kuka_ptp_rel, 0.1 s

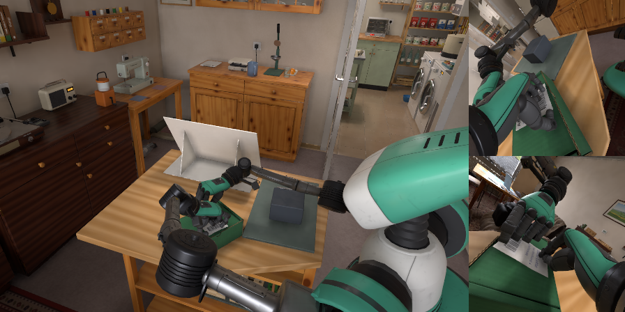R joints 69 16 -47 53 110 -63 -70, 638 16 84, 9 52 -85, 15 83 53, 0, tips 15 48 122, 25 49 125, 7 54 127, -10 41 62, -21 39 56. L joints 111 26 -120 68 -23 61 95, 548 42 70, -3 -11 -99, 20 97 -12, 28, tips 16 -17 107, 16 -77 107, 6 -44 74, -10 -40 66, -21 -39 59. Torso joints 232. Base. Camera -7 564 791, 59 -64 -49, -72 -69 3

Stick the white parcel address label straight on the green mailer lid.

R: GRIP(0.4)
L: PTP_REL {A1 0.00, A2 -0.09, A3 0.01, A4 0.04, A5 -0.01, A6 -0.10, A7 0.09}
